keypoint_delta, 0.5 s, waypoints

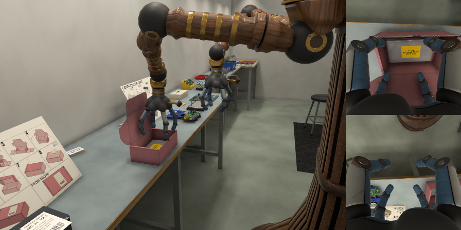R 219 376 1301, 0 100 0, -95 0 -32, 100, tips 0 -60 178, 60 0 179, 0 60 179, -60 0 179. L -88 450 1176, -4 100 -2, 40 0 -92, 141, tips 0 83 180, 77 0 180, 0 -78 181, -79 0 181. Base. Camera 1362, -1 31 95, 100 4 0

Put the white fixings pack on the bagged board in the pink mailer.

R500500499505499502496499499t500500500i500500499m500500500r500500499 L583362390508499477502500528t500510499i515500499m500485499r487500498 B500500500
